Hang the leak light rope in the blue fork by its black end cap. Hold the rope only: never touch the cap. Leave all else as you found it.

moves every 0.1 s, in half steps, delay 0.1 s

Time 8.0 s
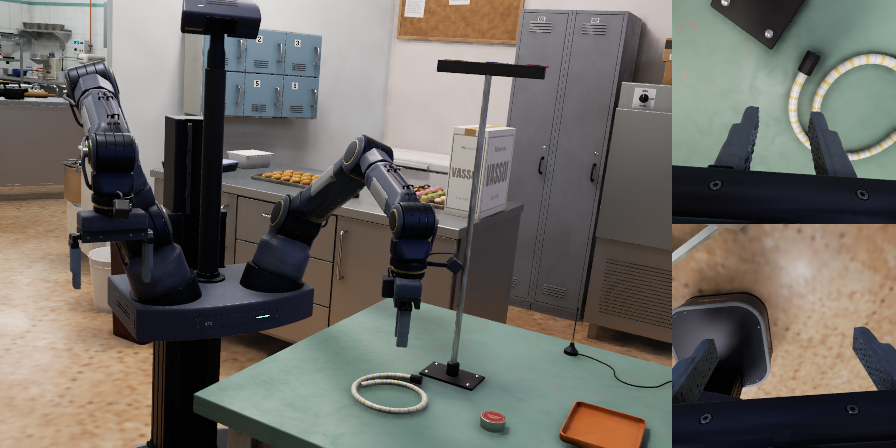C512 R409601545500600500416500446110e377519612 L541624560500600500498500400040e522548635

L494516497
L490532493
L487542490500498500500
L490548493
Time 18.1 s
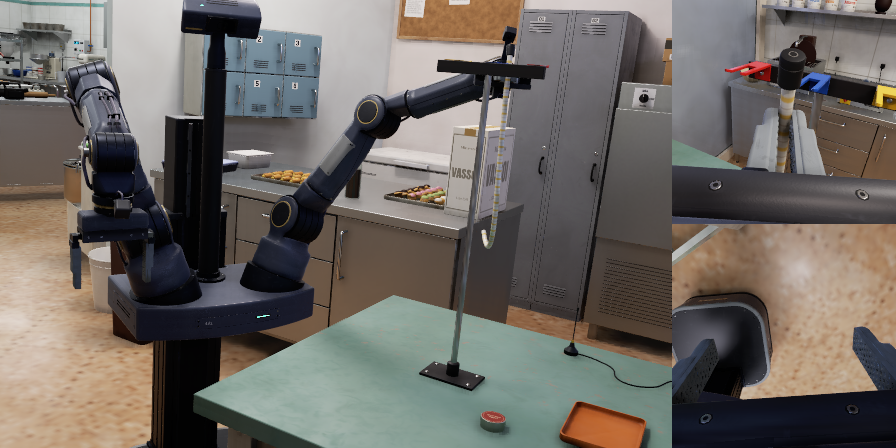C512 R409601545500600500416500446110e377518612 L581497583487500401401500513009e527526680

L481498476
L484500476
L485498481
L485498483
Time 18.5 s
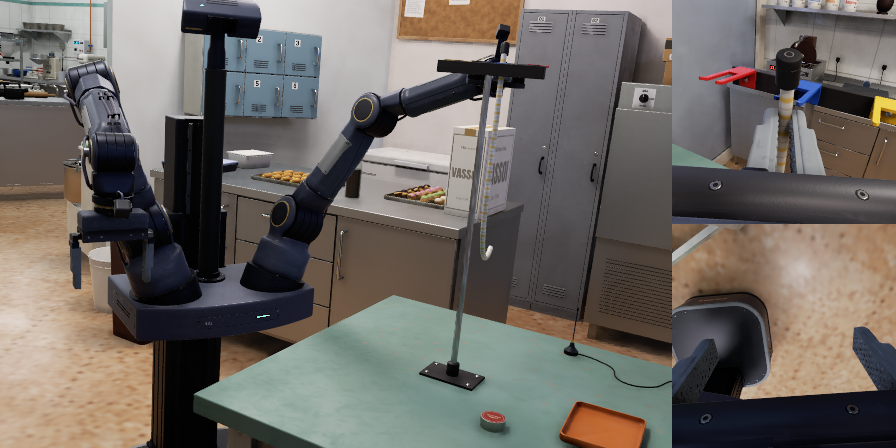C512 R409601545500600500416500446110e377518612 L577497576488500401401500512009e525526678

L487504485
L490508488
L493512493
L494514497
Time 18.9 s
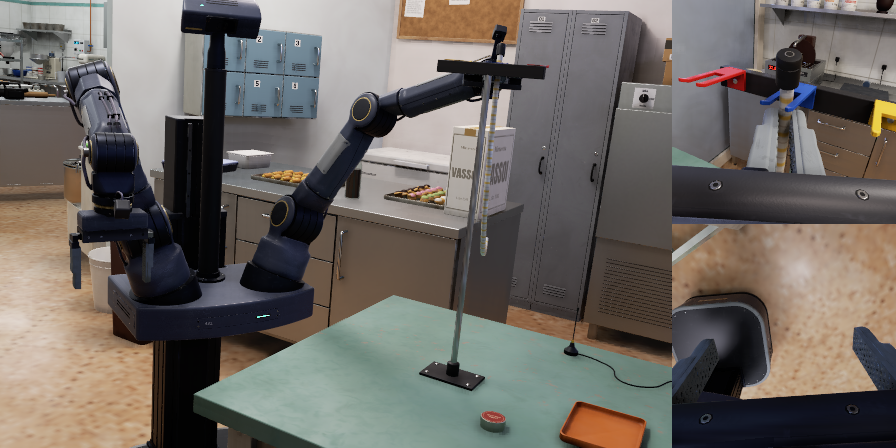C512 R409601545500600500416500446110e377518612 L574498572488500401401500512009e524525677

L496512499
L497512500
hold
hold
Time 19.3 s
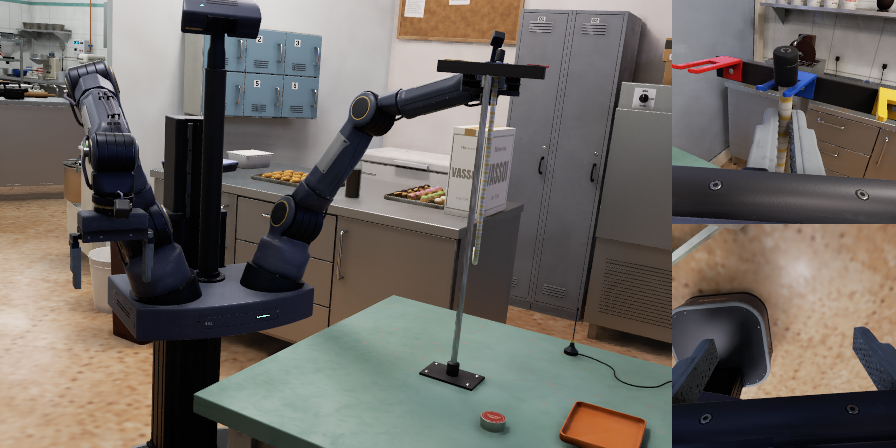C512 R409601545500600500416500446110e377518612 L574501571488500401401500512009e524525678

hold
hold
hold
hold
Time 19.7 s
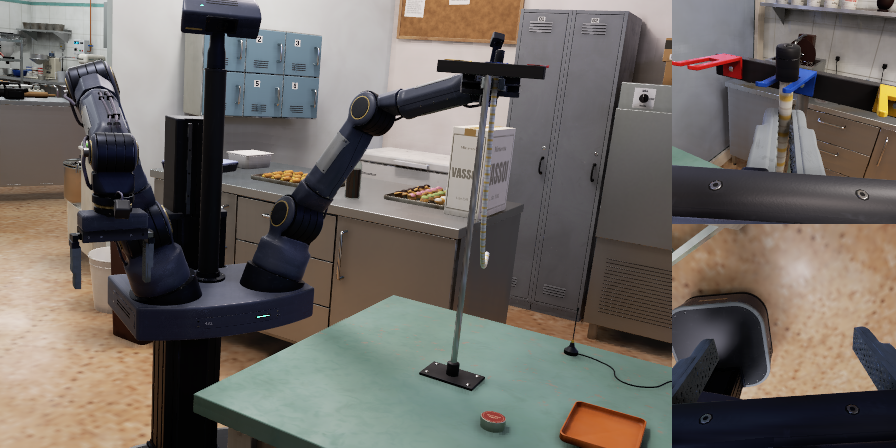C512 R409601545500600500416500446110e377518612 L574501571488500401401500512009e524525678

hold
hold
hold
hold
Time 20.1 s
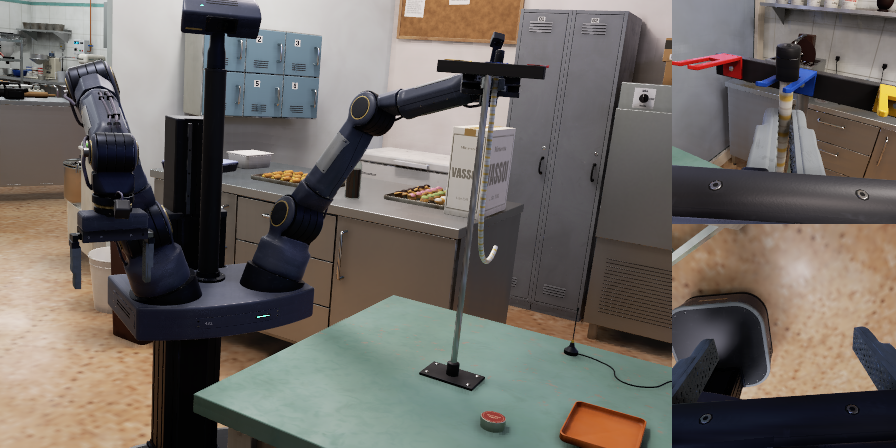C512 R409601545500600500416500446110e377518612 L574501571488500401401500512009e524525678

hold
hold
hold
hold
